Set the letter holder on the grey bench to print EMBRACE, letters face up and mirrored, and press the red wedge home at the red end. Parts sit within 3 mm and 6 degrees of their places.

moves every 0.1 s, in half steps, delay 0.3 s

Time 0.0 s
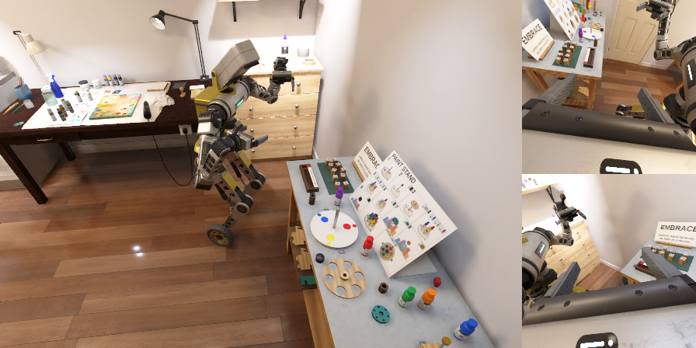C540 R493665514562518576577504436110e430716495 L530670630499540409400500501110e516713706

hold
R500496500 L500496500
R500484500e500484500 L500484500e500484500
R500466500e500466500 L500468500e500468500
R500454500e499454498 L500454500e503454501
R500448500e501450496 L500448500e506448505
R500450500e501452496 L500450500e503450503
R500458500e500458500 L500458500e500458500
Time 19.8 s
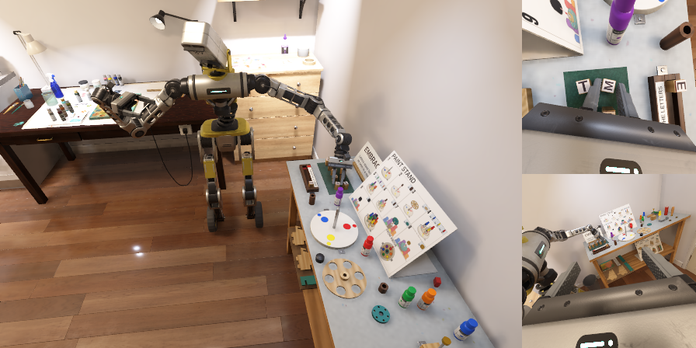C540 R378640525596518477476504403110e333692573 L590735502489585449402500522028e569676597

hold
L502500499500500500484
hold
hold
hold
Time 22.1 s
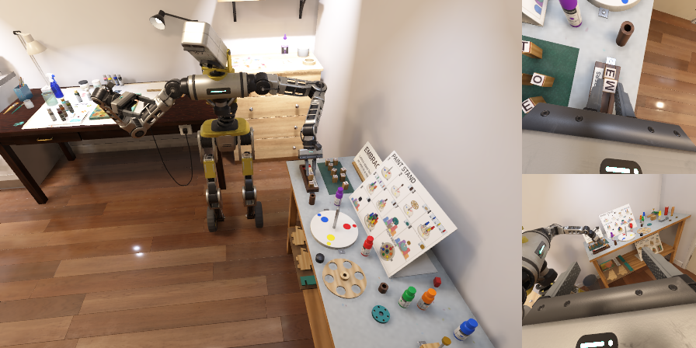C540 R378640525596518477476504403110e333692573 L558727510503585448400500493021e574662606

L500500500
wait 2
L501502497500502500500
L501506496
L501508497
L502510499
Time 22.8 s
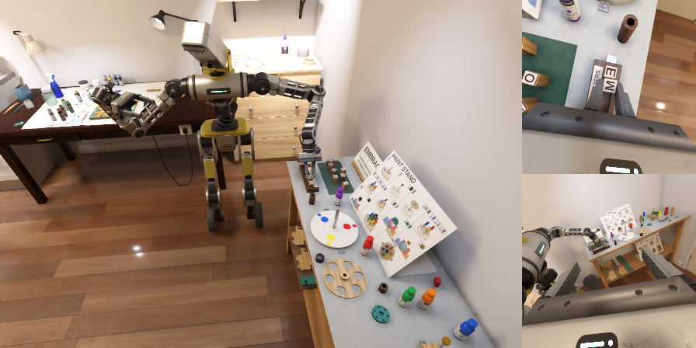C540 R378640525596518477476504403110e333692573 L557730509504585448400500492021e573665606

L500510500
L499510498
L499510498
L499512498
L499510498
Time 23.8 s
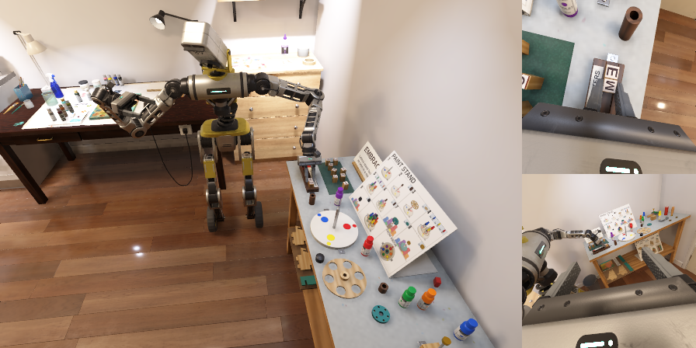C540 R378640525596518477476504403110e333692573 L558735508504585448400500492021e571670605

L500502500500500500510
hold
hold
hold
L500490500
L500474500
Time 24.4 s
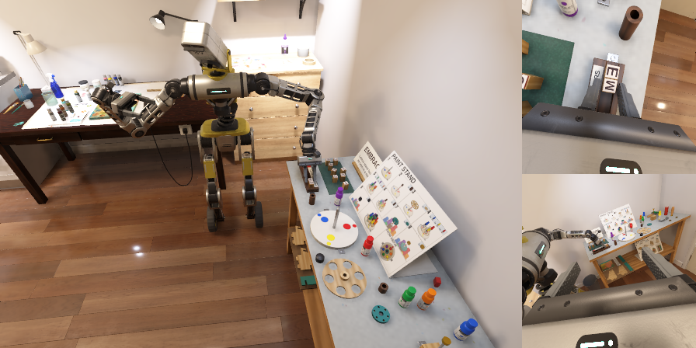C540 R378640525596518477476504403110e333692573 L558735508504585448400500492031e571671605

L506450500500498500500
L518430505
L537432509501502502500
L556452512501504502500e509346482
L574472514500504500500
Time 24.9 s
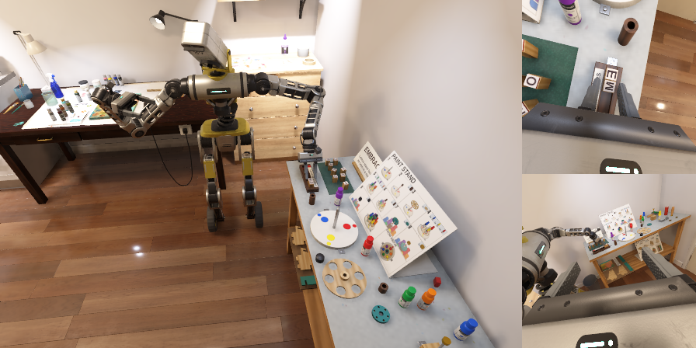C540 R378640525596518477476504403110e333692573 L559727509505585448400500492031e573666605

L592486519
L601494521500502500500
L603500522500504500500
L597508522
L584528520502504499500
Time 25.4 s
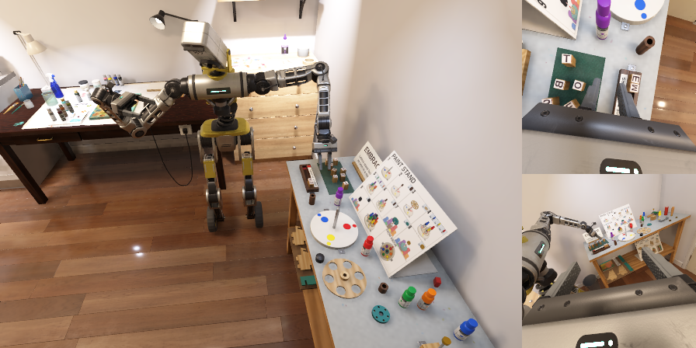C540 R378640525596518477476504403110e334691574 L577718513503585448400500494031e574634603

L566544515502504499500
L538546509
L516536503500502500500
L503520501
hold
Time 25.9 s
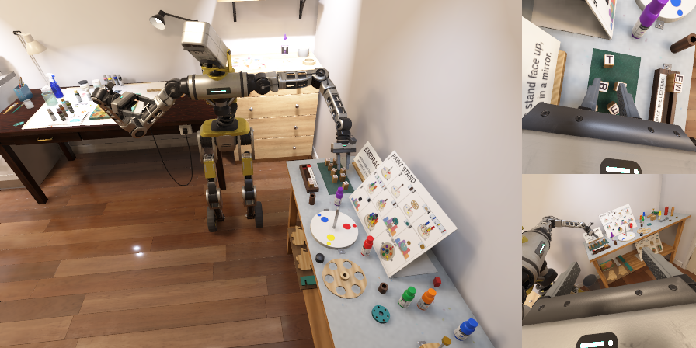C540 R378640525596518477476504403110e334691574 L600726517501586449400499497031e575645605

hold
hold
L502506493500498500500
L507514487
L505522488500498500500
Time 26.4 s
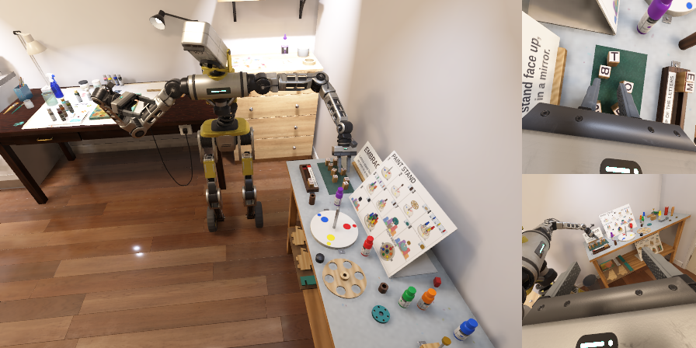C540 R378640525596518477476504403110e333691574 L600728517501586449400500498031e575648605

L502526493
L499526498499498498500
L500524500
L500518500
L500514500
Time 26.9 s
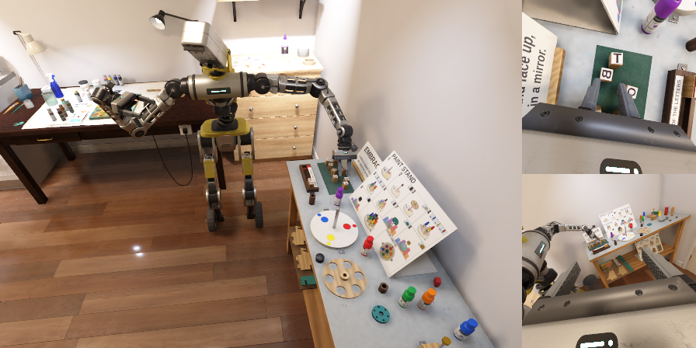C540 R378640525596518477476504403110e333691574 L601733515502586449400500497031e575655604

hold
L500510500501500502481
hold
L498498501
hold
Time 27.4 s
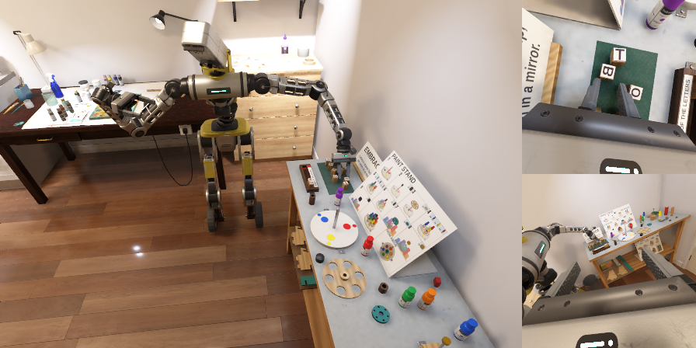C540 R378640525596518477476504403110e334692574 L601737515502586448400500496031e574658604

hold
hold
hold
hold
L500490500
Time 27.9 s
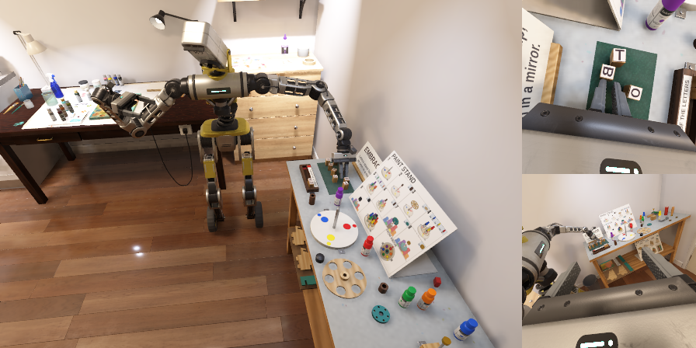C540 R378640525596518477476504403110e333691574 L601736515502585448400500496012e574658604

L500472500
L491450499
L472436498
L443444499
L414466500500498500500
L398488501501496502500
L391498501501496502500
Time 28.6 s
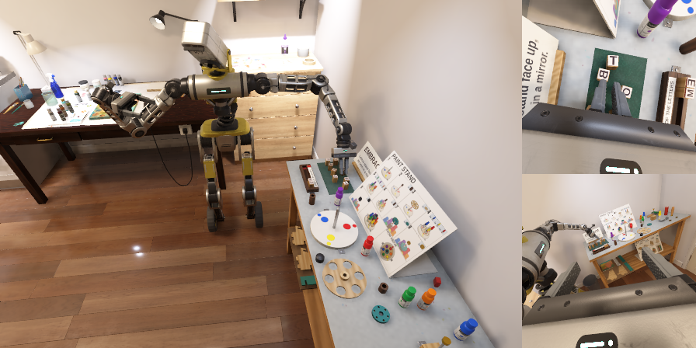C540 R378640525596518477476504403110e333691574 L598727515502585448400500496012e575649605

L391504499501496502500
L390506497
L407516498500496500500
L436528497
L465534496
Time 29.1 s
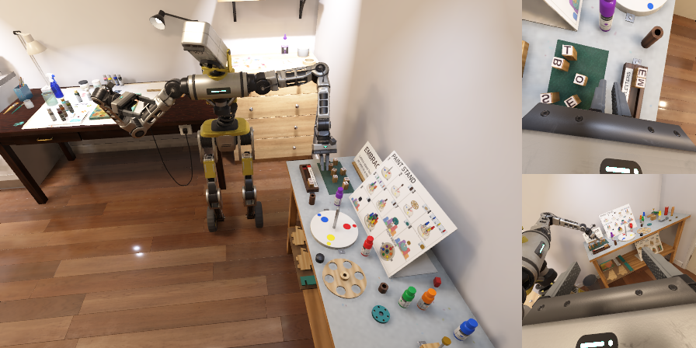C540 R378640525596518477476504403110e333691574 L572723515504586449400500493012e574636604

L486528496
L497516499
hold
L501502502
hold
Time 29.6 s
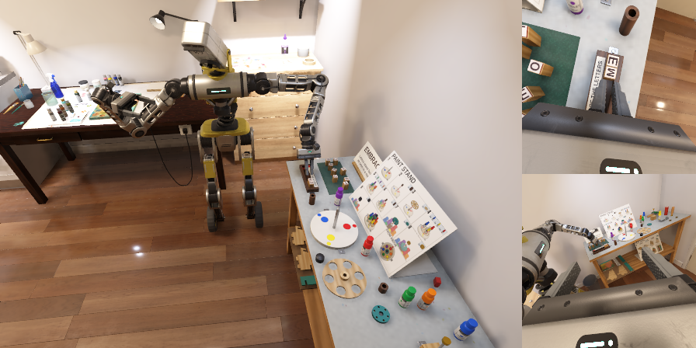C540 R378640525596518477476504403110e333691574 L557729515505586449400500491012e575651605

hold
L514494498500500500519
L530490497
L555490495498502501500
L575494493
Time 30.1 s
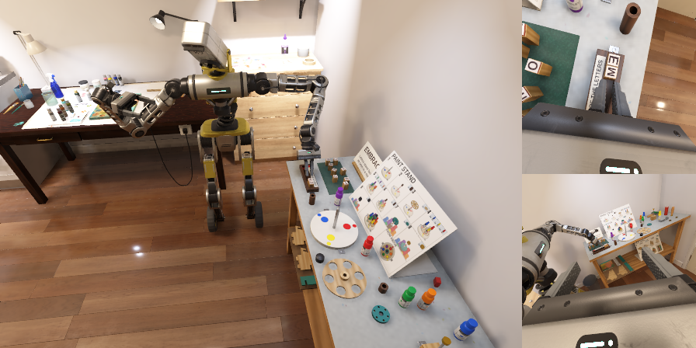C540 R378640525596518477476504403110e333691574 L557730515505586449400500492012e575652605

L589496491500504500500
L596500491500504500500
L598500490498504501500
L598500490499504498500
L591498490499504498500
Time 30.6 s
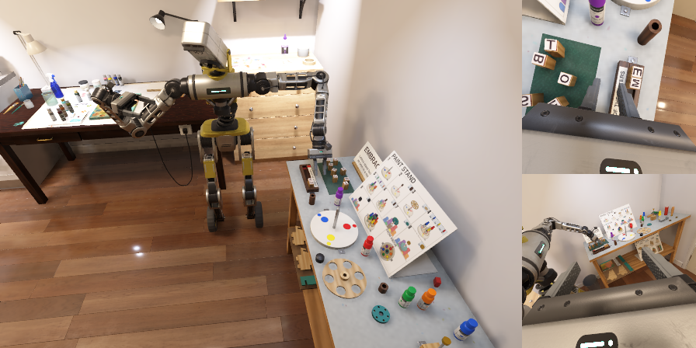C540 R378640525596518477476504403110e333691574 L573728513503585448400500493031e575646605

L579500492
L560502496500502500500
L541502497
L520500498
hold
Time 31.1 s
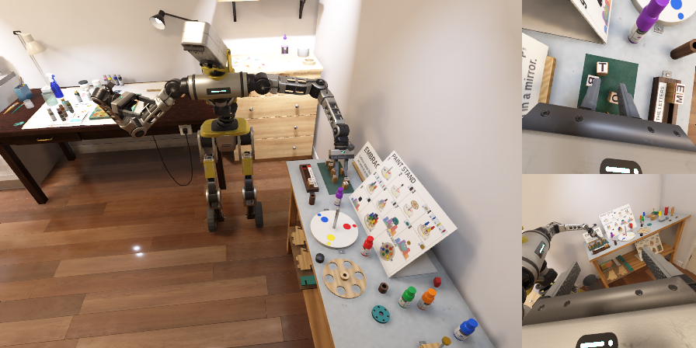C540 R378640525596518477476504403110e334691574 L597728511502585447400499496031e574658604

hold
L502498499
hold
L500500500
hold
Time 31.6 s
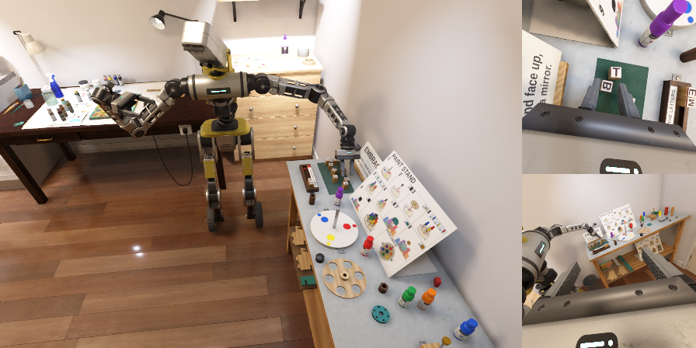C540 R378640525596518477476504403110e333691574 L603728510501585448400499497031e574663603

L502508499
L502516499
L502522499
L500524500
L500524500
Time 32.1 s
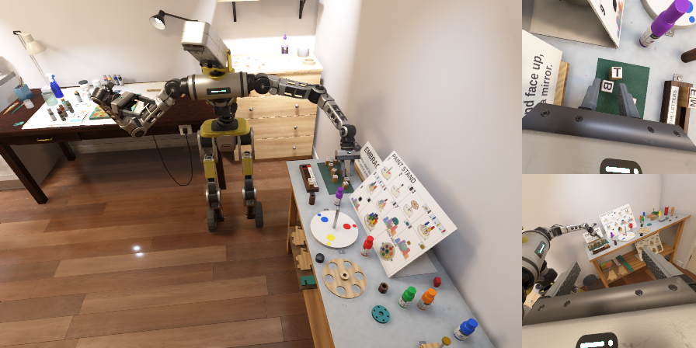C540 R378640525596518477476504403110e333691574 L603729510502585448400500497031e573663602

L500522500
L500518500
L501512502
hold
hold
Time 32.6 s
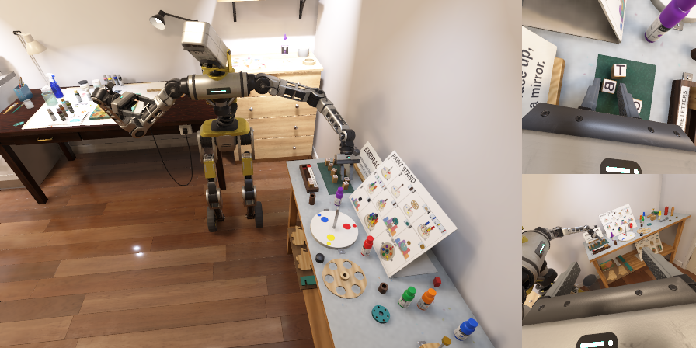C540 R378640525596518477476504403110e333691574 L603735510501585448400500497031e572667601

hold
L500500500500500500481
hold
hold
hold
L500488500
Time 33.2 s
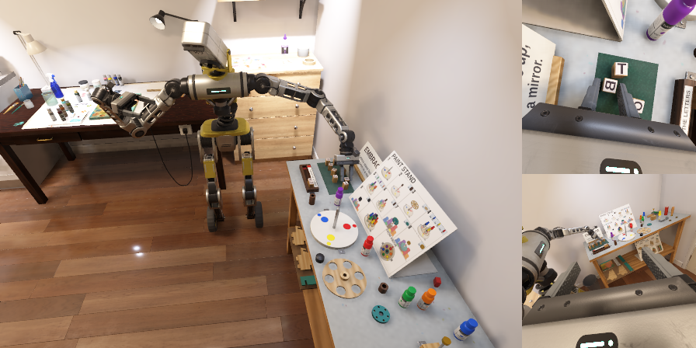C540 R378640525596518477476504403110e333691574 L603736510502585448400500497026e572668601

L499468498
L490446501
L470428505
L441436506499498498500
L410462507
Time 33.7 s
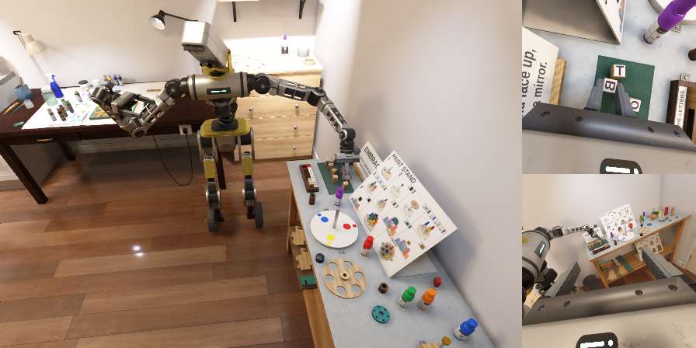C540 R378640525596518477476504403110e333691574 L602730510502585448400500496021e573663603

L390488512501498502500
L385498513501496504500
L383504514
L383508514501496502500
L402518508498496501500
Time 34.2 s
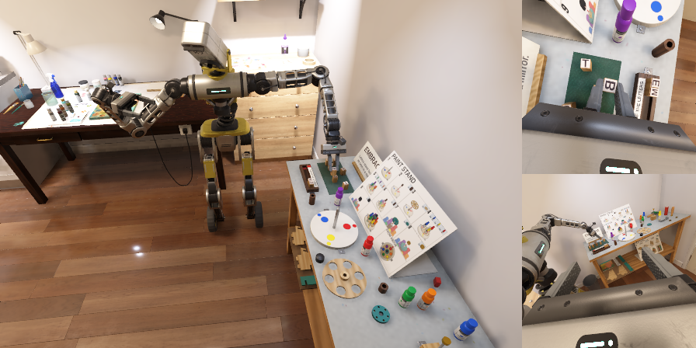C540 R378640525596518477476504403110e334691574 L583721513504585448400501495021e575640604

L434536502498496501500
L464542499
L485534500
L497520499
L500508500
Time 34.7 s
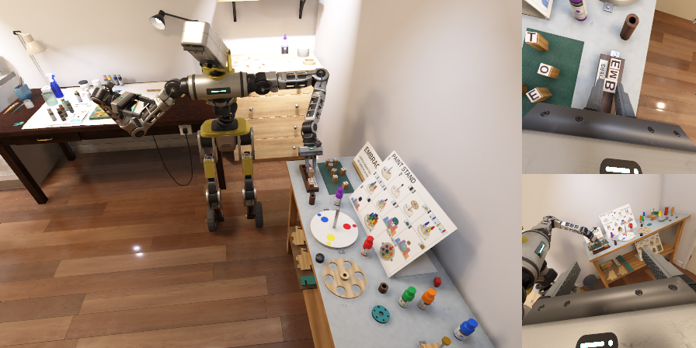C540 R378640525596518477476504403110e333691574 L557728515504585448400500492021e575647605

hold
hold
hold
L500502500
L501504497
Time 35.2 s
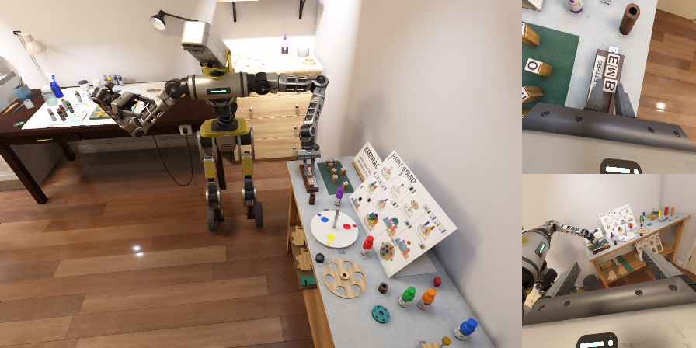C540 R378640525596518477476504403110e333691574 L557730515505585448400500492021e575652605

L501506497
L501508497
L499510498
L499510498
L502510499
L502510499
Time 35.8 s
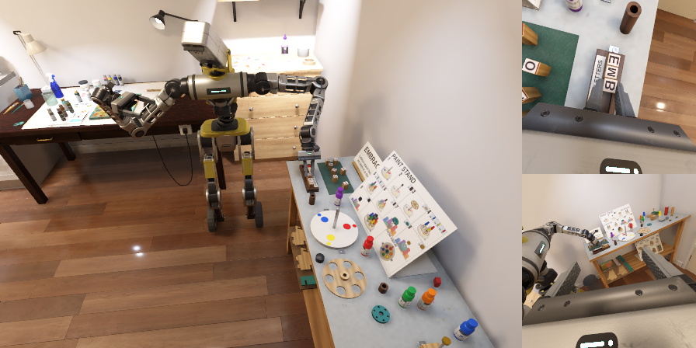C540 R378640525596518477476504403110e333691574 L557732514504585448400500492021e575654606

L499510498
L499510498
L500508500
hold
hold
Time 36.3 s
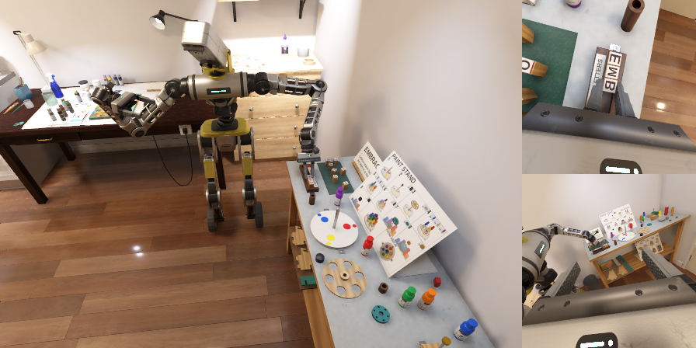C540 R378640525596518477476504403110e333691574 L557735514504585448400500492021e574659606

L500502500500498500510
hold
hold
hold
L500488500
L500468500500502500500
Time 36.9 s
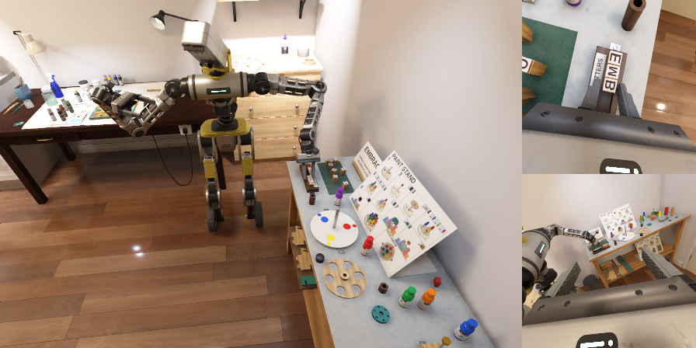C540 R378640525596518477476504403110e333691574 L557735514505585447400500491031e574660606

L507454510
L523450526503504501500e501362483
L534454542503506501500e486348481
L552468559503506501500e472358486
L565488580504508501500e459370471
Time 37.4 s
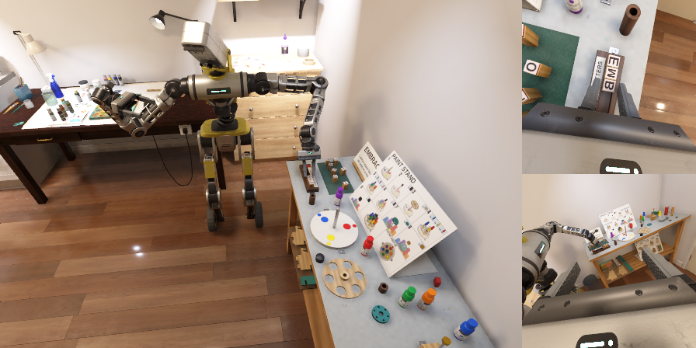C540 R378640525596518477476504403110e333691574 L558729515505585447400500492031e575650605

L576498589504510499500
L578498587504512499500
L572502582504512501500
L565510578504510501500
L548522558503506501500
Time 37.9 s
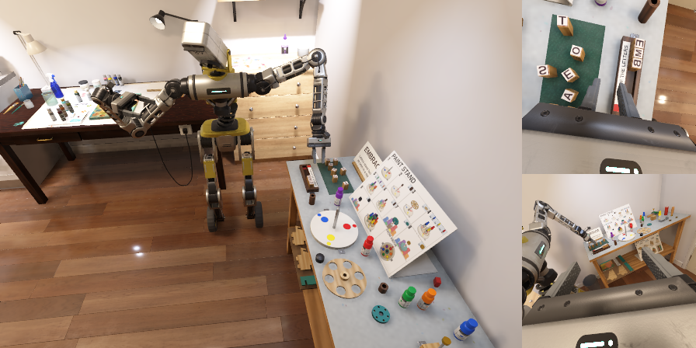C540 R378640525596518477476504403110e333692573 L573723532501586450400500498031e567614598

L527532533502504499500
L511526513
hold
L500500500500500500500
hold
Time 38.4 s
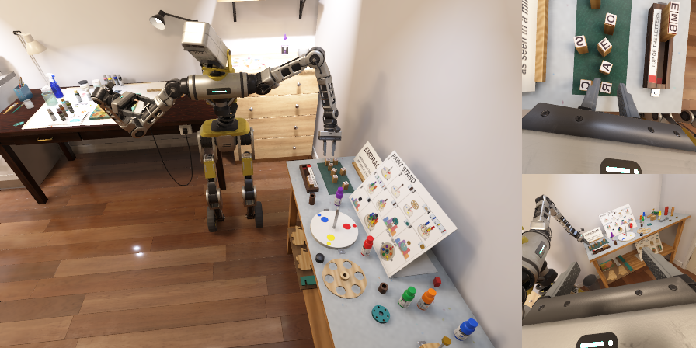C540 R378640525596518477476504403110e333692573 L588728550497588453400500506031e565613589

hold
L500506500
L498514501
L498522501
L498526501500502500500
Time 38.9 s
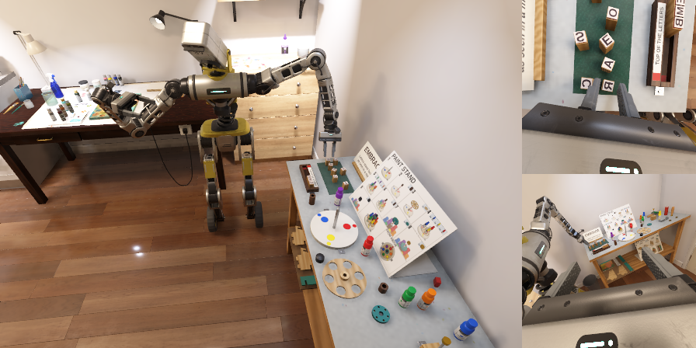C540 R378640525596518477476504403110e333692573 L588728550497588453400500506031e565613589

L500526500
L500522500
L500518500
L500512500
L500506500
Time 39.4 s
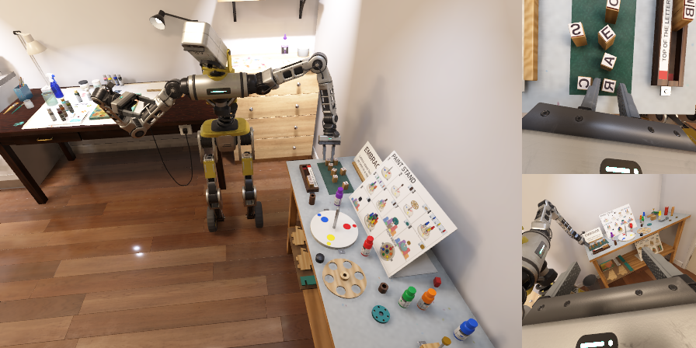C540 R378640525596518477476504403110e333692573 L588734550497588453400500507031e568618591

L500502500
hold
L500500500500500500481
hold
hold
hold
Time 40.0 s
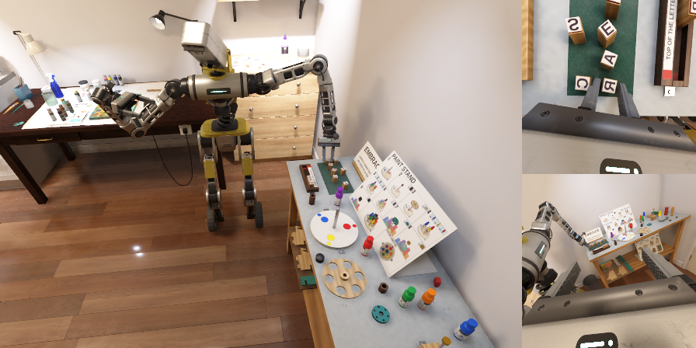C540 R378640525596518477476504403110e333692573 L587737550497588453400500507031e569621591

L500498500
L500486500
L499468498
L488450489500498500500
L473442473500496500500
L452456454500494500500
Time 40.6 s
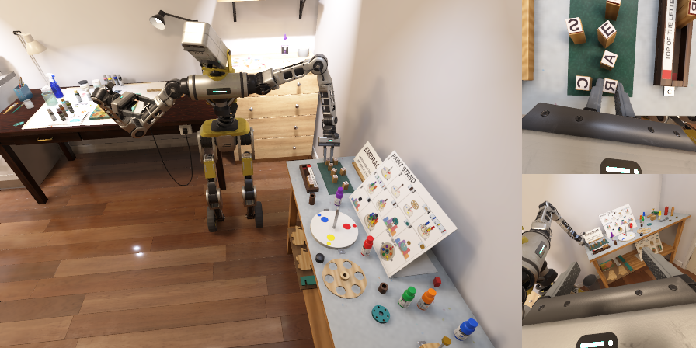C540 R378640525596518477476504403110e333692573 L587735550497588453400500507021e569619591

L436478438500490500500
L430494432500488500500
L428500432501488502500e542562581
L426504431501490502500
L427506429500490500500
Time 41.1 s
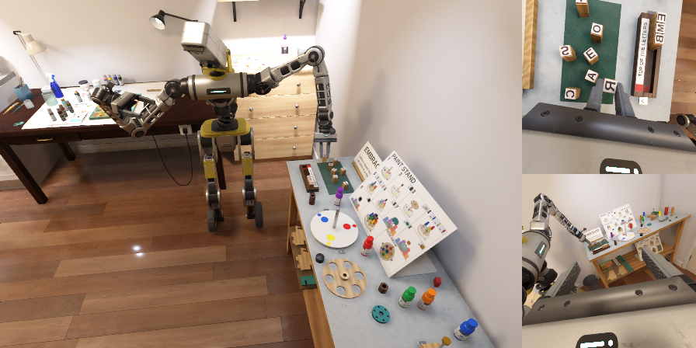C540 R378640525596518477476504403110e333692573 L578724541500588453400501502021e563609590

L441514441500492500500
L460524460
L479526479500498500500
L492522494
L500514500
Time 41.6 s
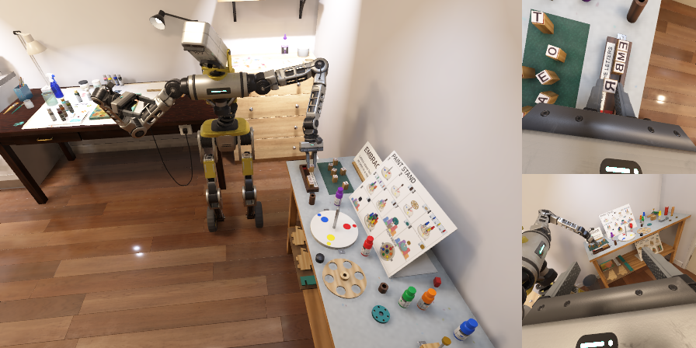C540 R378640525596518477476504403110e333691573 L559726523503588453400500493021e574633604

hold
hold
hold
L500500500
L499502498
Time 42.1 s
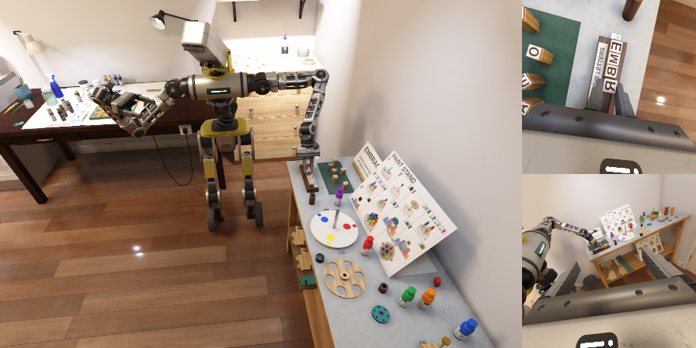C540 R378640525596518477476504403110e333691573 L557730521503588453400500492021e575644605

L501506497
L501508497
L499510498
L499510498
L499510498
L499510498
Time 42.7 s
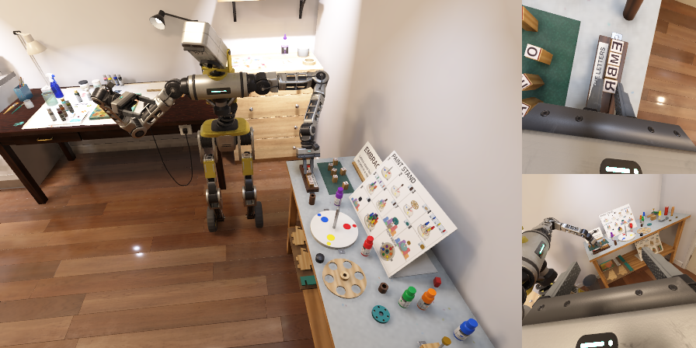C540 R378640525596518477476504403110e333692573 L557732520503588453400499492021e575646605

L502510499
L502510499
L500508500
L500504500
hold
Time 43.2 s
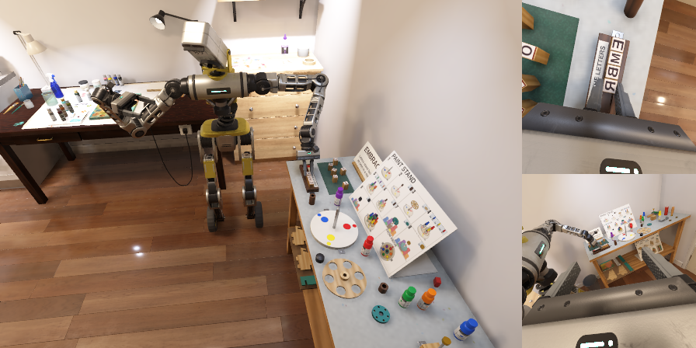C540 R378640525596518477476504403110e333691573 L557734520503588453400499492021e575650605

hold
L500502500500500500510
hold
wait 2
L500494500
L500474500
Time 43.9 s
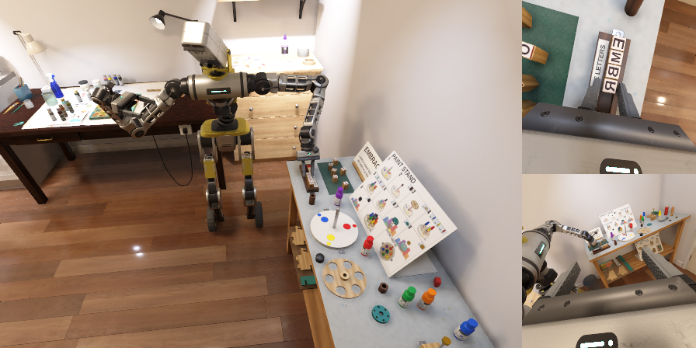C540 R378640525596518477476504403110e333692573 L557735520503588453400500492031e575651605

L505452503
L518430509499506498500
L532426521500512500500
L546448532500514500500
L555474535500514500500e475422502
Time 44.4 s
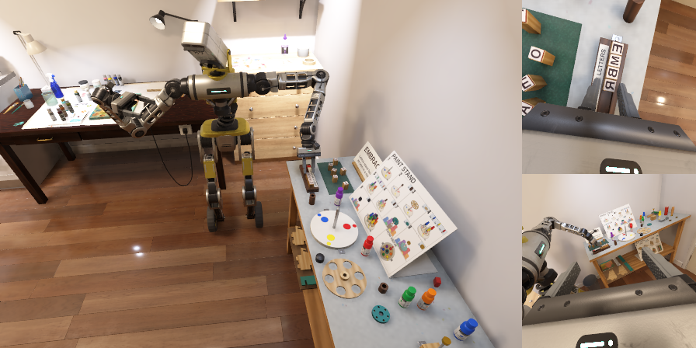C540 R378640525596518477476504403110e333691573 L558728520503588453400500492031e575645605

L564488536500514500500e491476530
L569494539500516500500e502516560
L568500543498518501500
L566512544498518501500
L566530544500520500500
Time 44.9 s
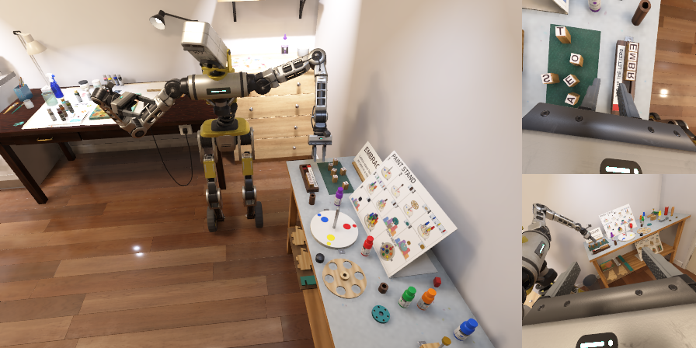C540 R378640525596518477476504403110e334691573 L572718529498588453400500505031e570619606

L555544535500518500500
L532546521500512500500
L513536508
L503518503501502497500
hold
